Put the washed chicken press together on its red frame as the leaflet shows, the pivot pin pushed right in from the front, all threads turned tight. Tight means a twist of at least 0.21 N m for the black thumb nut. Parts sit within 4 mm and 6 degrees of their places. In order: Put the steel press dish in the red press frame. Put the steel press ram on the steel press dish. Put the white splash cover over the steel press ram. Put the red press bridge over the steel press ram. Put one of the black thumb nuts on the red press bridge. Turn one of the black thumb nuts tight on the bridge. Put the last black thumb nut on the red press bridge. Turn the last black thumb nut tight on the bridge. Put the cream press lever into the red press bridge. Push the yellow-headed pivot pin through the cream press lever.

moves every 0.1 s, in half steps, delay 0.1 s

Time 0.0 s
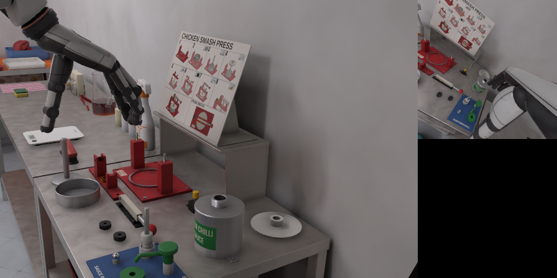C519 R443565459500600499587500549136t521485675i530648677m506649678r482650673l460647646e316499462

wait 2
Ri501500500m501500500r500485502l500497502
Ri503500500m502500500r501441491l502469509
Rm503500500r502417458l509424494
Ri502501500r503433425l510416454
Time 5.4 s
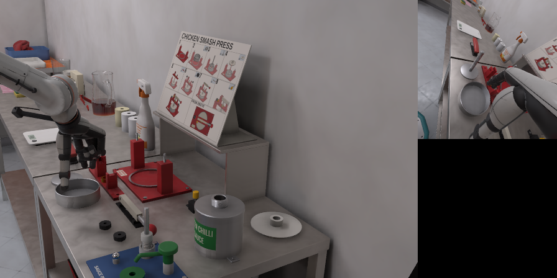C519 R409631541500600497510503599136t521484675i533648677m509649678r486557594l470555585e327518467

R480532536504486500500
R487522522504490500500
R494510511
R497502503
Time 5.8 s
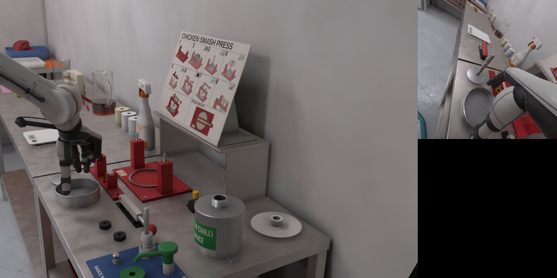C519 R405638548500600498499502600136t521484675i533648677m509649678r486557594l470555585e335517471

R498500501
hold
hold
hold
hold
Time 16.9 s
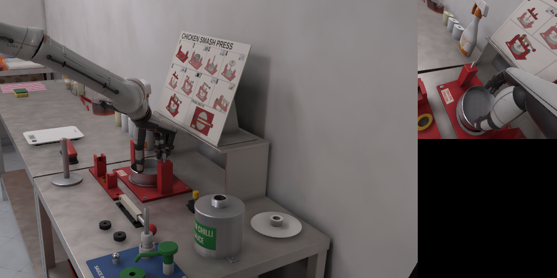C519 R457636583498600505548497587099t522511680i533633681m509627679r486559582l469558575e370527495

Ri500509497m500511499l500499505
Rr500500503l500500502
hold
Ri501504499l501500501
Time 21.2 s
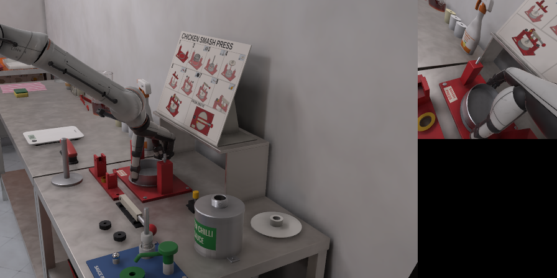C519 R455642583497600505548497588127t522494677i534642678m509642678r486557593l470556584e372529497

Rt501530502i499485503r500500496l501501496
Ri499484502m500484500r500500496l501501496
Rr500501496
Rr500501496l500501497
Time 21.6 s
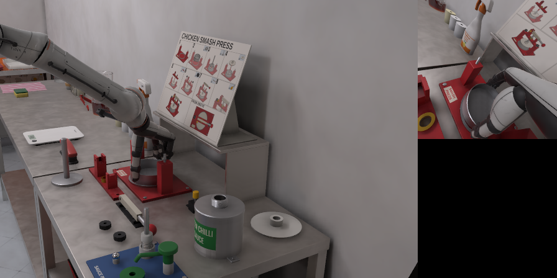C519 R455642583498600505548496588123t522496677i534641679m509640678r486557588l470557579e372528497

Rt500530501r500501496l500501497
hold
Ri499486503r499501497l500501497
R499496498
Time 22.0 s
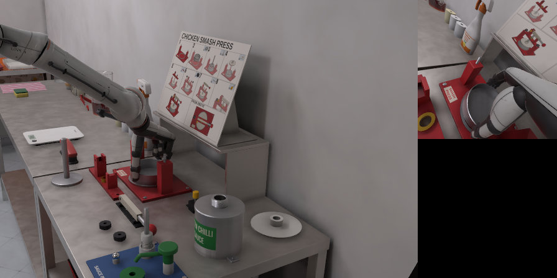C519 R455643583498600505548497588123t521496677i534640678m509640678r486558583l470558575e372528497

Rt501530502r499502498l500501498
R499496498
hold
Rr500502499
hold
R499494498497500499500
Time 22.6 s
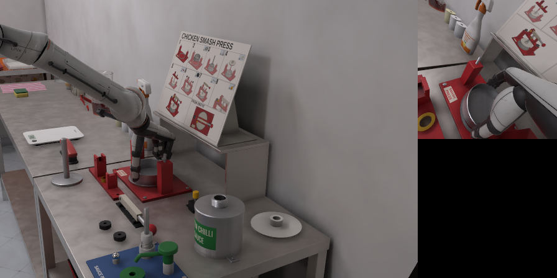C519 R455642583497600505548497588123t521496677i534641679m509640678r486561580l469559572e372528497

R500494496494500496500
R500494496495500493500
R499496496496500495500
R499500496497500497500
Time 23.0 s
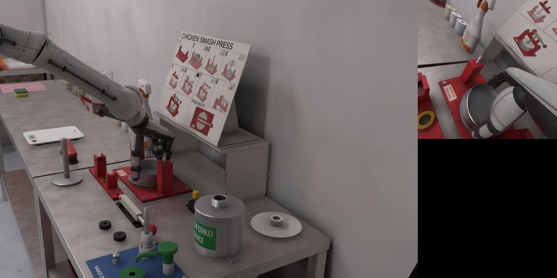C519 R456642583500600502548498588123t521496677i534641679m509640678r486561580l469559572e371528497

R499504498
R499504498
hold
hold
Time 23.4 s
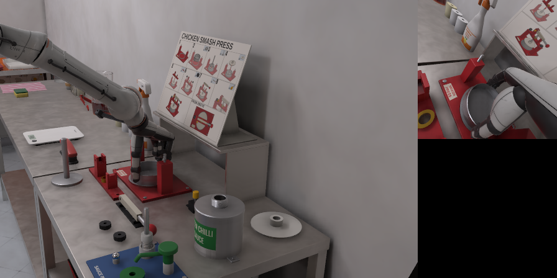C519 R456643583501600501548499588123t521496677i534641679m509640678r486561580l469559572e371528497

hold
Rt501515502i500493502m500493501
Rt499500500i500499500m500499500
Rt500499500i500501500m500501500
Rt500499500i500501500m500502500
Rt500499500i500502500m500502500
Rt500499500m500503500
R499500498t501493499i500504499m500506500r500497504l501498504
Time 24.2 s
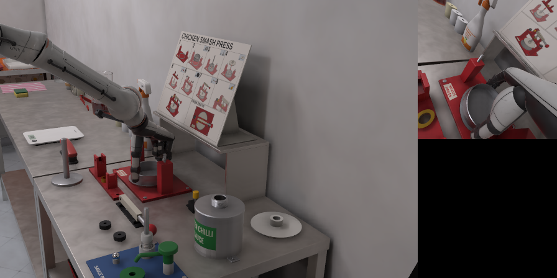C519 R456643583501600501548499588130t521493677i534644678m509643678r486561580l469559572e371528497

Rt500492499m500506500r500496505l500498505
Rt500494499r500498509l501498508
Rr500500506l501499506
Ri500501500r500500503l500500504
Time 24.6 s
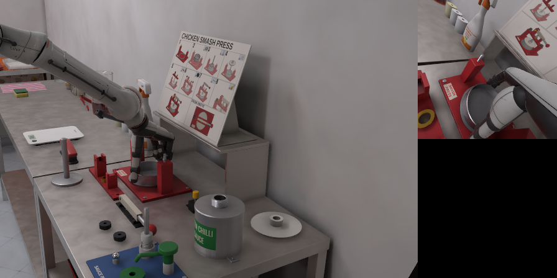C519 R456643583501600501548499588136t521485675i534648677m509649678r486558588l469556579e371528497

Rr500500503l500500502
Rr500500503l500500502
Rr500500503l501500502
Rr500499502
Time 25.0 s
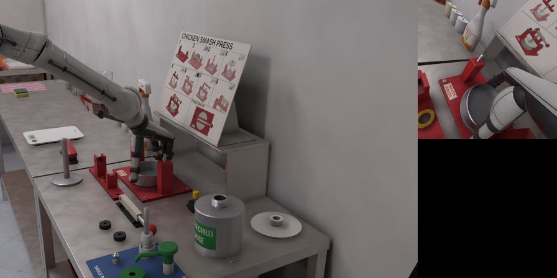C519 R456643583501600501548499588136t521484675i534646678m509649678r486558592l469556583e371528497

Rr500499502l501499501
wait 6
R497476499
R497454497
R490436495
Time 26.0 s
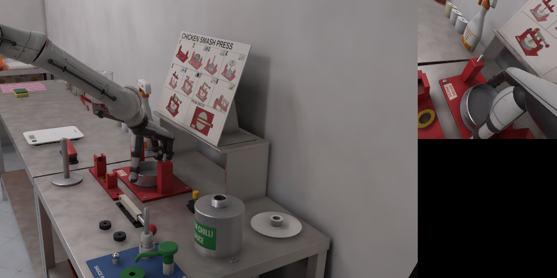C519 R456642583501600501548499588136t521484675i534646678m509649678r486557594l470555584e371528497

R481432495t500507501i500498500m500497499
R467432494t500513501i500492500m500492499
R453438490t500515501i500491500m500488500
R442450489t500512500i500493498m500487500
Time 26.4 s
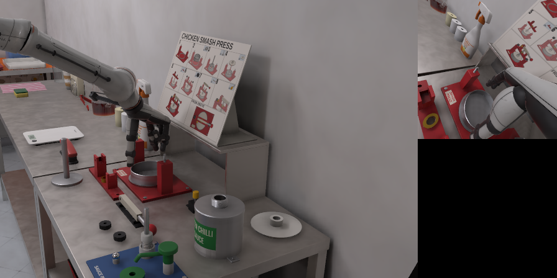C519 R452628582502600501548498588130t521492676i534641679m509645677r486557594l470555584e363524492

R434454491t500512500i500492499m500487500
R429462494t500513500i500489500m500487500
R429468494t500513500i500487500m500487500
R425474495t500511500i500488500m500488500
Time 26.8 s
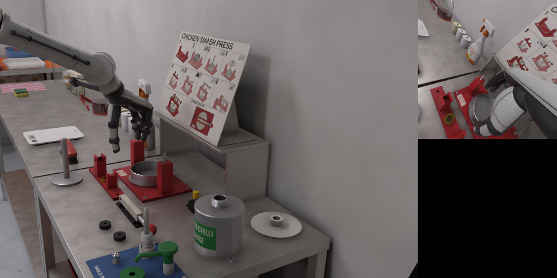C519 R438618580502600501548498587098t521509677i534628678m509628677r486557594l470555584e351519484

R423478496497500503500t500509500i500488500m500488500
R421480497t500509500i500488500m500488500
R423482496t500509500i500488500m500488500
R421486497t500509500i500488500m500489500
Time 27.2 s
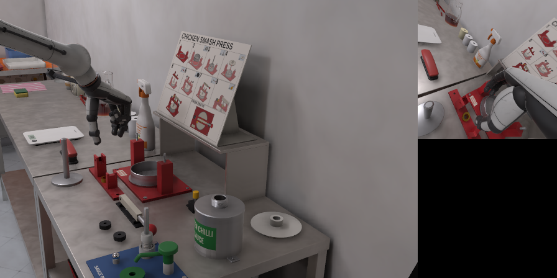C519 R421613580502600500549499587068t521523677i534612678m509611678r486557594l470555584e341518476

R421488497t500509500i500488500m500489500
R424490498t500508500i500495500m500496500
R428492496t500503500i500496500m500496500
R430494497t500503500
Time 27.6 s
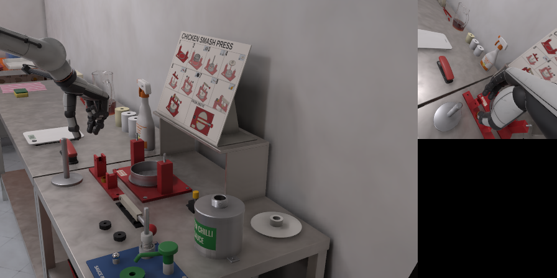C519 R404610580502600500549499587043t521534677i534598678m509598678r486557594l470555584e334518467

R437494497t500504499i500496500m500497500r500501499
R450494498499500503500t500502500i500499500m500499500r500501500
R467496498i500501500
R482498498
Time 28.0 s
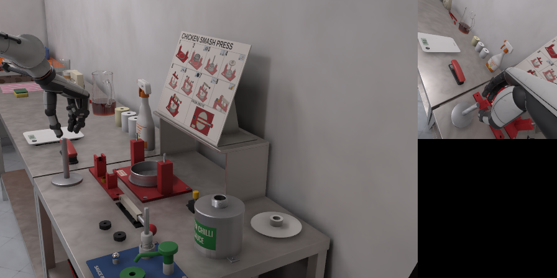C519 R391609579502600500549499587036t521538676i534595678m509596678r486557593l470555584e331519460

R492500497
hold
hold
hold
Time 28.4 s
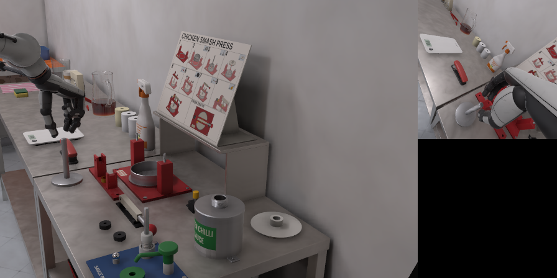C519 R388609579501600500549500587038t521537677i534596678m509596678r486558594l470555584e330519459

hold
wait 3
R502500499
hold
hold
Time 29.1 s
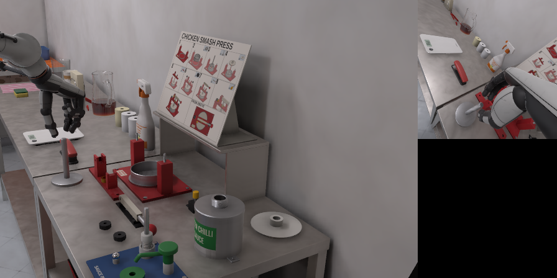C519 R388609579500600500549500587038t521537677i534596678m509596678r486558594l470555584e331519459

hold
R501512502
R501524504
R501532502
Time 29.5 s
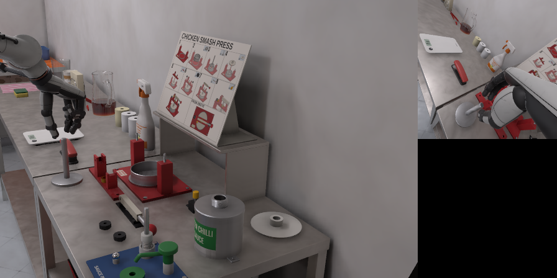C519 R388611580500600500549500587038t521537677i534596678m509596678r486558594l470555584e331519460

R502532499
R501530497
R500526496
R499520498
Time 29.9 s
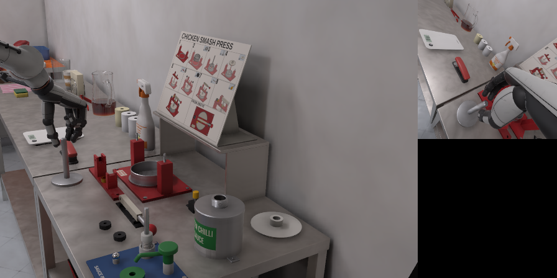C519 R388618580500600499549500587038t521537677i534596678m509596678r486558594l470555584e332518462

R499516498
hold
R501502497
hold
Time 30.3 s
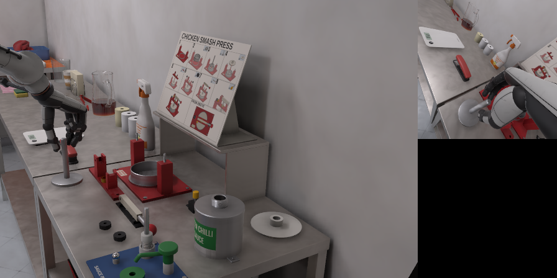C519 R388621580500600500549500587038t521537677i534596678m509596678r486558594l470555584e333518463

Rt500503500i500497500m500498500
Rt500505500i500495500m500496500
Rt500505500i500495500m500496500
Rt500505500i500495500m500496500
Rt500504500i500495500m500496500
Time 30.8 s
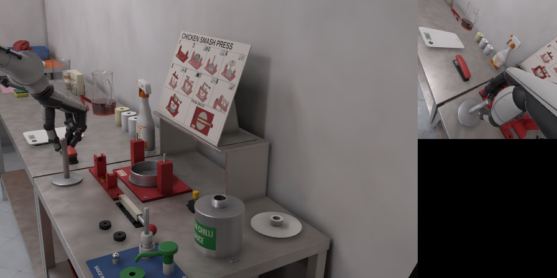C519 R388621580500600500549500587028t521542677i534591678m509592678r486558594l470555584e333518463

Rt500504500i500495500m500496500
Rt500504500i500494500m500496500
Rt500504500i500494500m500496500
Rt500505500i500494500m500496500
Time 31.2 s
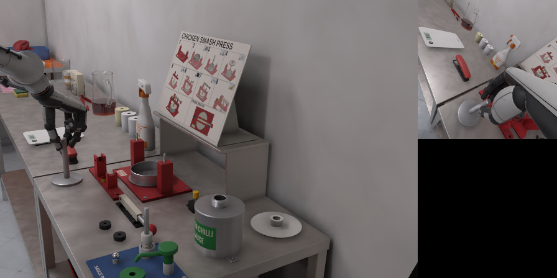C519 R388621580500600500549500587017t522547677i534584678m509586678r486558594l470555584e333518463

Rt500502500i500494500m500496500
Rt500499500i500494500m500496501
Ri500499499m500496500
Rm500495500
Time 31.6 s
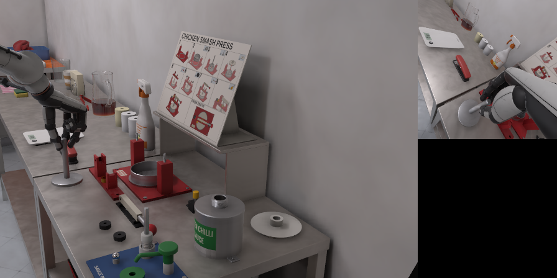C519 R388621580500600500549500587011t522548677i534579679m509581678r486558594l470555584e333518463

Rm500494499
Rt500507498i499496499m500498499
Rt501518495i498491498m500494496r500500497l500501497
Rt502527491i497486496m499489494r500500496l501500496
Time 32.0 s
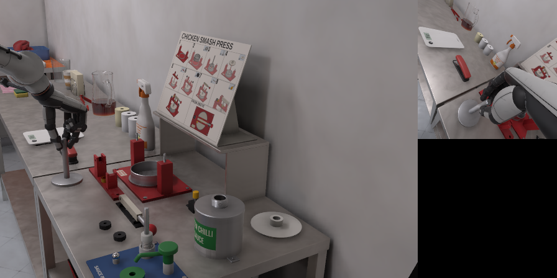C519 R388621580500600500549500587009t522549677i534579678m509579678r486558594l470555584e333518463

Rt502521493i497489496m499491495r500500496l501501496
Rm499490495r500500496l501501496
Ri497489496r500500496
Rm500491496r500501496l500501497
